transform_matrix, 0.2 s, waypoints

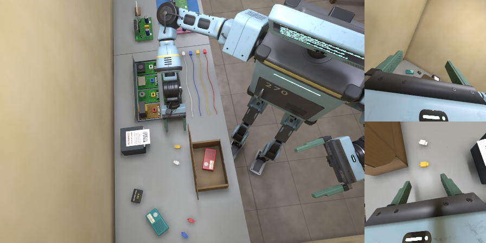R 378 -371 69, 48 38 -79, 61 -79 0, 76. L 447 122 554, 77 -64 -7, -60 -75 27, 110. Base. Camera 737 -47 1222, -32 -25 -91, -54 84 -4
right matrix: 0.629 0.614 0.477 0.378 0.486 -0.789 0.375 -0.371 0.607 -0.004 -0.795 0.069; gripper: 0.076
left matrix: 0.225 -0.602 0.766 0.447 0.166 -0.751 -0.639 0.122 0.960 0.271 -0.069 0.554; gripper: 0.110
base: 0.000 0.000 0.000

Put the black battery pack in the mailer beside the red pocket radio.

right matrix: 0.638 0.572 0.515 0.431 0.444 -0.820 0.360 -0.370 0.628 -0.001 -0.778 0.083
left matrix: 0.225 -0.603 0.766 0.447 0.166 -0.750 -0.640 0.122 0.960 0.272 -0.069 0.554
